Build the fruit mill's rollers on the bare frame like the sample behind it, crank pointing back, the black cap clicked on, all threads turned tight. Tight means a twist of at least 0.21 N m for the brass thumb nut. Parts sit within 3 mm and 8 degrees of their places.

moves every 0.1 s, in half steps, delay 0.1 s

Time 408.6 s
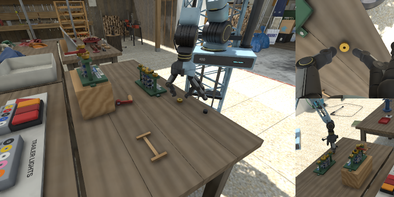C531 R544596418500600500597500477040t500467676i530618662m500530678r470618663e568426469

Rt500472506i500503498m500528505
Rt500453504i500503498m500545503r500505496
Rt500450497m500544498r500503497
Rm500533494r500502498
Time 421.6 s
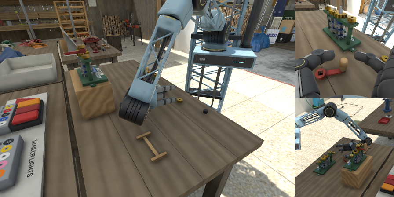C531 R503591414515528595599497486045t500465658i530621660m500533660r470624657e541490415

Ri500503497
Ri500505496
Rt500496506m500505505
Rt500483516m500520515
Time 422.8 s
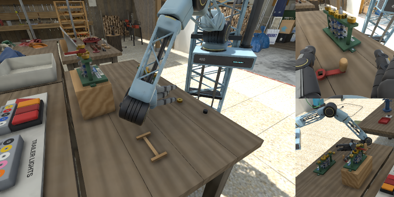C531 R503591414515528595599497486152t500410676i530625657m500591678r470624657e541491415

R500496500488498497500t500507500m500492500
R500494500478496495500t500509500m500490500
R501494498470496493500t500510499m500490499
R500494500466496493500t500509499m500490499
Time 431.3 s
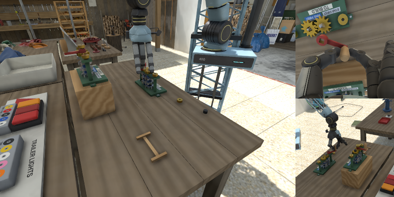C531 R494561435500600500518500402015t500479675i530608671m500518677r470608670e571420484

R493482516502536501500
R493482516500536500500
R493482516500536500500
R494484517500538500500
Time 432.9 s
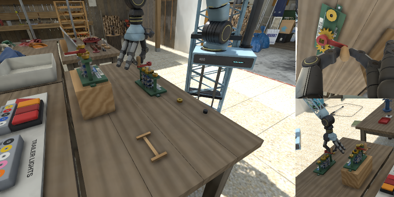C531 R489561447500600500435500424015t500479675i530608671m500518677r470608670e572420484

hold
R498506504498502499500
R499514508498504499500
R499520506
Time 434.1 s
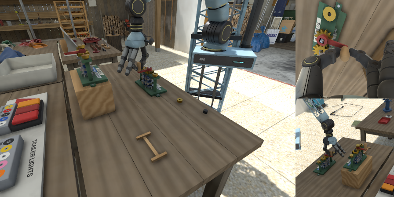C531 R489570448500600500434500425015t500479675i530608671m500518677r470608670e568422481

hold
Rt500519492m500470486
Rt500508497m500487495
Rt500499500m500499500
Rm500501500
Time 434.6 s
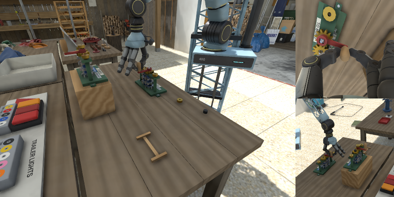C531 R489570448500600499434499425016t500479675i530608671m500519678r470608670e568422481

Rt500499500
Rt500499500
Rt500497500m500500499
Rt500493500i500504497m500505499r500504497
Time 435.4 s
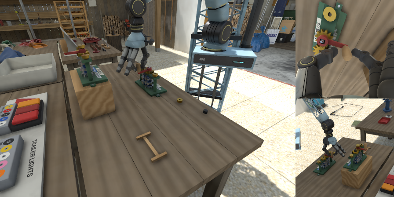C531 R489570448500600500434500425038t500469675i530612667m500530677r470616665e568422481

Rt500496500i500509492r500505496
Ri500506495m500501500r500505496
Ri500504497r500504496
hold
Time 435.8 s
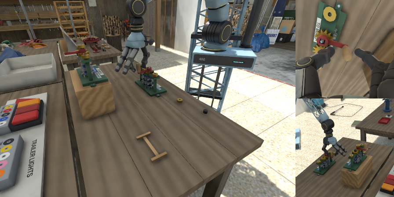C531 R489570448500600500434500425051t500462676i530623658m500536678r470622659e568422481

R500498500r500503497
R500496500r500505496
R500496500
R500496500r500503497
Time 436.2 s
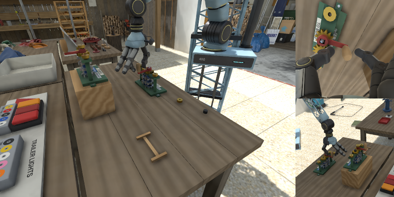C531 R489569448500600500434500425052t500462676i530625657m500536678r470622659e568422482

R500496500
R500494500
R500494500
hold
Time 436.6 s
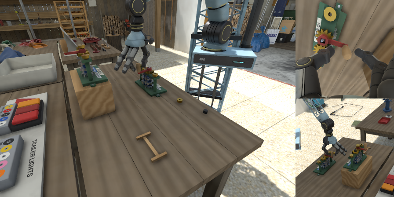C531 R489569448500600500434500425052t500462676i530625657m500536678r470625656e568422482

hold
hold
R500478500t500502500m500497500
R502456501r500499501
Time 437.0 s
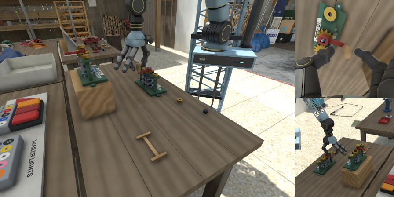C531 R489568448500600500434500425052t500462676i530625657m500536678r470625656e569422482

R503428499t500510498i500497502m500485496r500495504
R509420495500498500500t500502500i500500499m500498500r500500501
R532448482500486500500t500504499i500499500m500494499r500500501
R562494469501476498500t500499501i500502498m500505502r500503498
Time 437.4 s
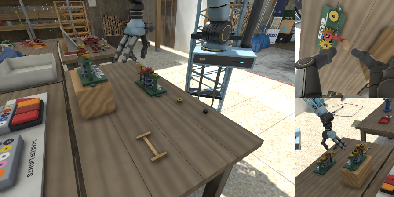C531 R490554447499600499435499424039t500467675i530623658m500529677r470623658e576418486

R576532458503470499500
R577550456502468501500i500501500
R578556458500468500500i500501500
R578558458498470499500
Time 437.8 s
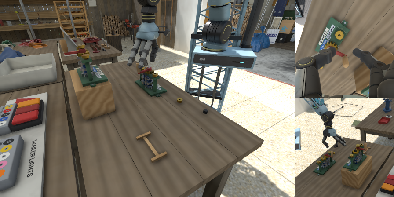C531 R506560439499600500453500411043t500466676i530625656m500532678r470625657e581417487

R576558458498470499500
R578558458500470500500
R578556458500470500500
R577556460501470498500
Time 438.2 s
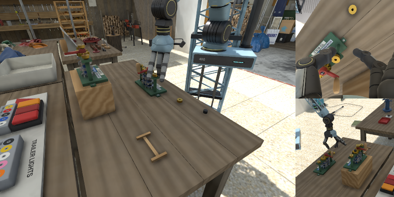C531 R522573430499600500474500404043t500466676i530625657m500532678r470625657e581418482

R577556460499470497500
R574558459498470499500
R568564465498472499500
R555566470498478499500
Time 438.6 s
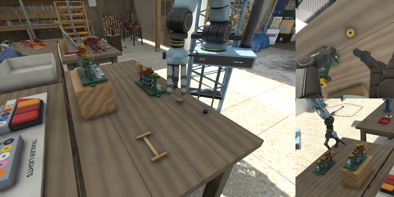C531 R538585422500600500495500400043t500466676i530625657m500532678r470625657e580420475

R534560483500486500500
R515546491
R505526498
R500508500498500499500
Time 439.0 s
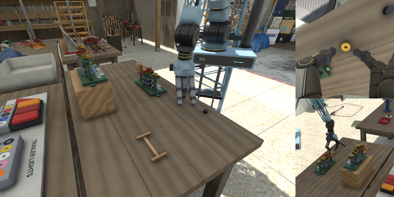C531 R544596419500600501504501400043t500466676i530625657m500532678r470625657e576425465

hold
hold
R499512497
R498522495
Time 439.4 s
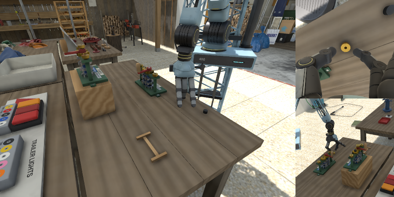C531 R544596419500600500504500400043t500466676i530625657m500532678r470625657e575425464

R498528495
R499526497
R500522500
R500520500
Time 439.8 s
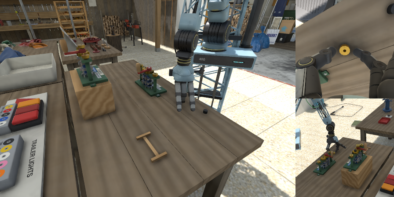C531 R544602418500600500504500400043t500466676i530625657m500532678r470625657e572428460

R501512498
hold
hold
Rt500502500m500499500
Rt500505500m500495500
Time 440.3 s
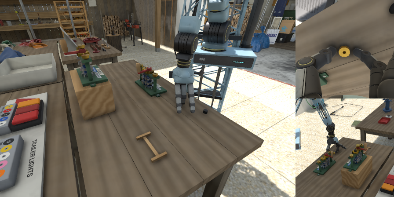C531 R544604418500600500504500400043t500466676i530625657m500532678r470625657e571429458

hold
Rt500505500
Rt500505500m500495500
Rt500505500
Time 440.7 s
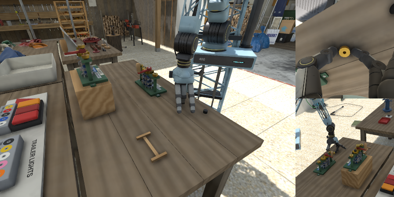C531 R544603418500600500504500400035t500469676i530625657m500527678r470625657e571429458

Rt500505500m500496500
Rt500505500m500496500
Rt500506500m500495500
Rm500495500
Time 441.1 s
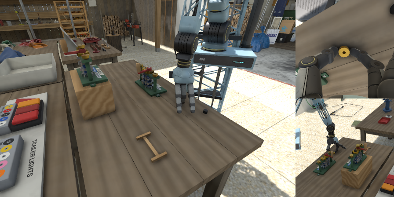C531 R544603418500600501504501400028t500471676i530625657m500523678r470625657e571429458

Rt500502500m500499500
Rt500506498i500498501m500492497r500498501
Rt500511496i500495505m500485494r500494505
Rt500515495i500493506m500480492r500493506
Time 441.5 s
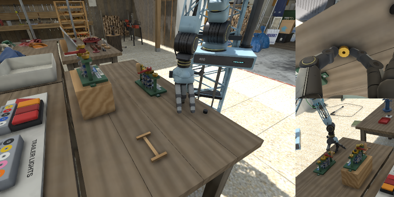C531 R544603418500600501504501400025t500472676i530623658m500521678r470623658e571429458

R498500499t500514495i500492506r500492506
R498482499i500492506r500492506
R497460501i500492506r500492506
R495432506498498499500i500492505r500492505
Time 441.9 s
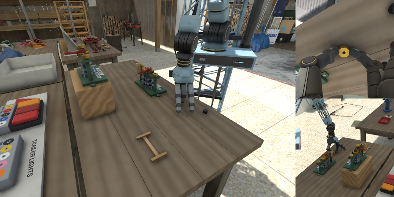C531 R544601418500600500504500400023t500474675i530614666m500520677r470614666e571429459

R487414514500494500500i500492505m500481493r500492505
R473408525500488500500t500513496i500492505r500492505
R461414537500482500500i500492505r500492505
R447428549500476500500i500493504r500492504
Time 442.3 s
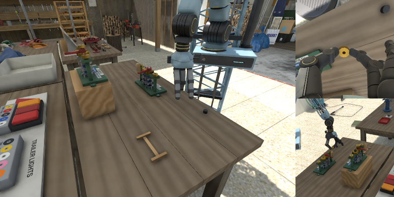C531 R540584421500600500510500401023t500474675i530604672m500520678r470604672e579421473

R440438554501472498500
R438442560503472499500
R435444561502472501500i500498501m500480492r500497501
R435444561500470500500
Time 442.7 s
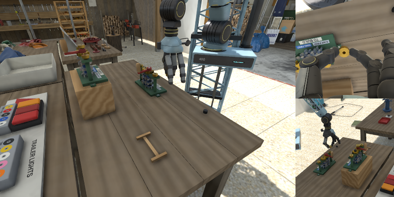C531 R528571433500600500529500404023t500474675i530599675m500520678r470597675e583417486

R435446561500470500500
R435446561502472501500
R436446559502472501500
R439456558502472501500
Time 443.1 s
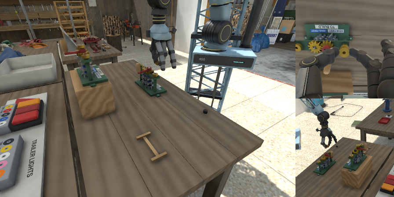C531 R514560445500600499549499413023t500474675i530598676m500520678r470595676e586415494

R442472555502474501500
R459500537502482501500
R481524518502490501500
R494524504
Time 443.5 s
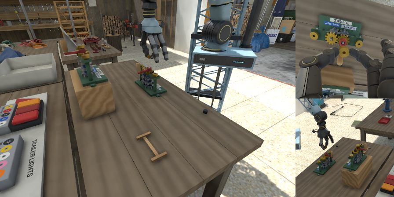C531 R504556455500600500562500422023t500474675i530598676m500520678r470595676e585415497

R499510502
hold
hold
R501516498
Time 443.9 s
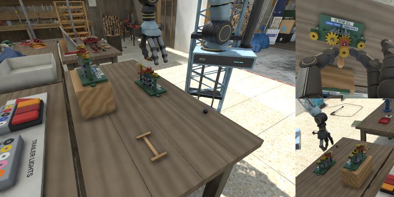C531 R504558455500600500563500422023t500474675i530598676m500520678r470595676e583415496

R503532499
R502538501
R501532503
R500524500
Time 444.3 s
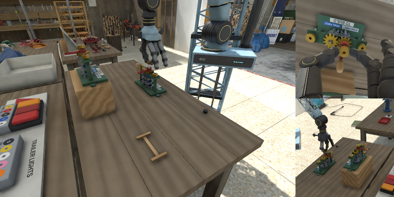C531 R504564455500600500563500422023t500474675i530598676m500520678r470595676e580416494

R500518500
R500514500
R502510501
R502506501
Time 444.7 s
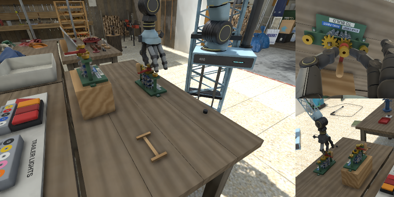C531 R504568455500600500563500422023t500474675i530598676m500520678r470595676e577417493

hold
hold
R502502501500536500500
R502502501500572500500
R502502501500590500500
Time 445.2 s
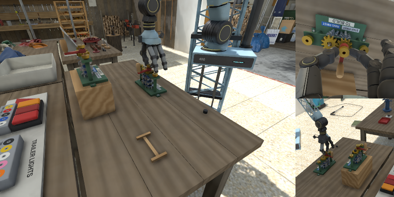C531 R504568455500600500556500417023t500474675i530598676m500520677r470595676e577417493

R501502503500590500500
R501502503500590500500
R502502501500592500500
R504502502500592500500
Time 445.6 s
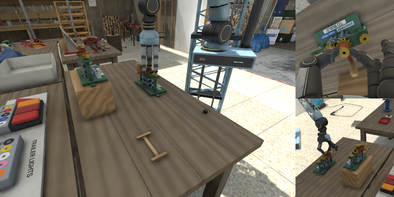C531 R504568455499600500496500400023t500475675i530598676m500521677r470595676e578417491

R504502502501586498500
R504502502501556498500
hold
hold
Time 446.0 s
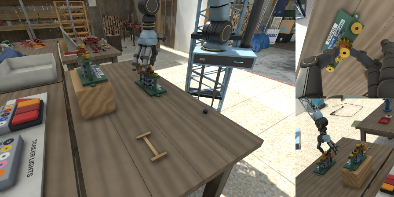C531 R504568455500600500444500417022t500475675i530598676m500521677r470595676e579417488

R504502502500500500500
hold
Rt500508497m500484494
R504502502501498498500t500503499m500494498
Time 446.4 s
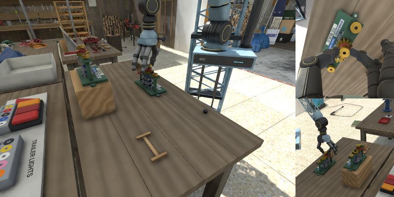C531 R504568455499600500443499418023t500475675i530598676m500521677r470595676e579417489

R504502502501492498500t500499500m500500501
R504502502500472500500m500499500
R502502501500446500500t500499500m500500499
R502500501500426500500t500499500m500500499
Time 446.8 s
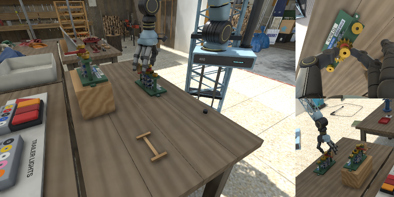C531 R504569455500600500450500414026t500474675i530598676m500524678r470595676e579417489

R499500502501416498500t500496500m500501499
R500500500500412500500t500494500i500509495m500505500r500510495
R498500499500412500500i500516491r500519489
R500498500500412500500t500498500i500516490r500520488
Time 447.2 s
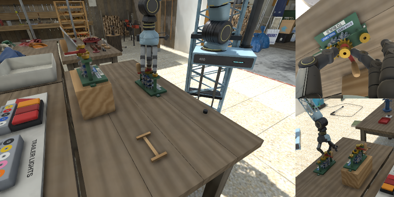C531 R504569455500600500505500400031t500471675i530599675m500526678r470597675e577417491

R500498500500412500500i500512491r500518488
R500500500500410500500i500506495r500511492
R500500500500410500500i500507495r500507494
R500500500500412500500
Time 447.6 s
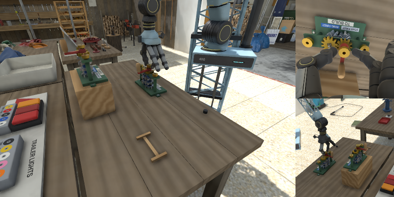C531 R504568455500600500564500423037t500469676i530613667m500529678r470621660e577417493

R500498500500412500500
R500500500500412500500i500507494
R498500499500412500500r500501499
R500500500500418500500i500505496
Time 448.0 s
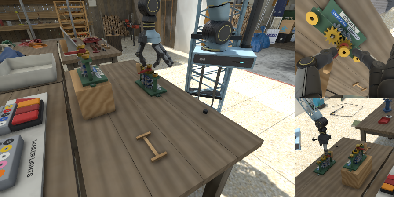C531 R504568455500600500597500476037t500469676i530620661m500529678r470624657e576417495

R500498500500446500500
hold
hold
Ri500502498
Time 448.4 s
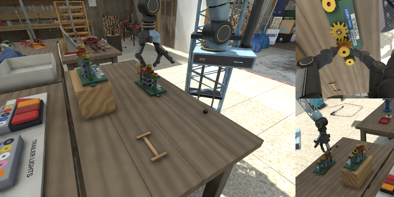C531 R504568455500600500599500516037t500469676i530623658m500529678r470624657e575417496

Rt500501500m500499500
R500500500500502500500t500504500i500502498m500496500
R502500501500504500500i500502498
R502498501500506500500t500504500m500496500
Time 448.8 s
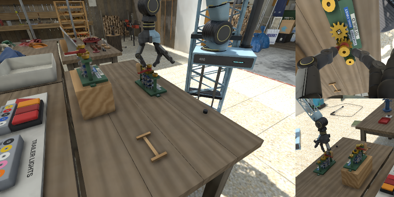C531 R504568455500600500599500515033t500471675i530623659m500527678r470625657e575417496

Rt500504500m500496500
R501500498500504500500t500499500m500496500
R501500498500508500500m500496500
R500500500500526500500m500496500
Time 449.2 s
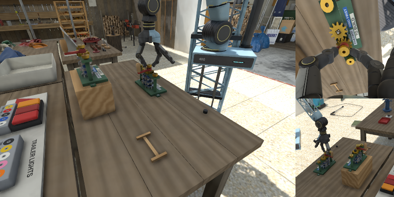C531 R504568455500600500599500511027t500472676i530622659m500522678r470625657e575417496

R500500500500548500500m500496500
R500500500500568500500t500501500m500499500
R500500500500582500500t500506499i500501499m500492497r500497503
R498500499500588500500t500511497i500497502m500484494r500493506
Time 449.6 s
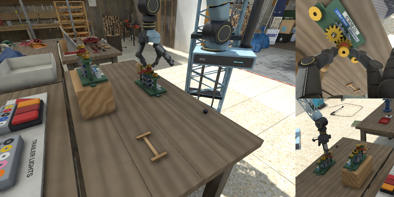C531 R504568455500600500596500474027t500471676i530622659m500521678r470624657e576417495

R498500499500588500500t500514496i500493505m500480492r500493506
R499500502500588500500i500492506r500492506
R499498502500588500500t500513496i500495504m500479492r500492506
R499498502500588500500i500498501r500492506
